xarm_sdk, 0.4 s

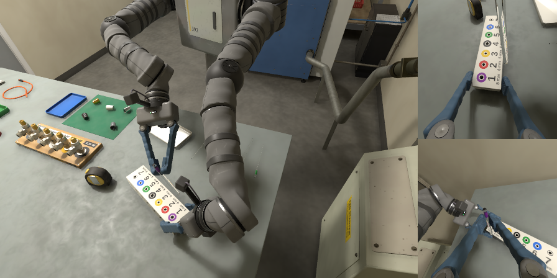R 643 313 193, 60 58 -55, 56 -80 -22, 6. L 667 362 39, 10 -66 -75, -97 9 -21, 69. Camera 810 642 642, -50 -48 -72, -64 77 -7
right.set_servo_cartesian([643.0, 312.7, 193.2, -158.2, -53.7, 17.5])
right.set_gripper_position(42)
left.set_servo_cartesian([667.0, 361.9, 38.6, -164.6, -39.0, -105.3])
left.set_gripper_position(474)

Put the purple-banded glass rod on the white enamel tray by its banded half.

right.set_servo_cartesian([608.1, 273.5, 191.9, -146.0, -41.4, -6.3])
right.set_gripper_position(0)
left.set_servo_cartesian([666.7, 361.8, 36.7, -164.5, -39.0, -105.5])
left.set_gripper_position(408)
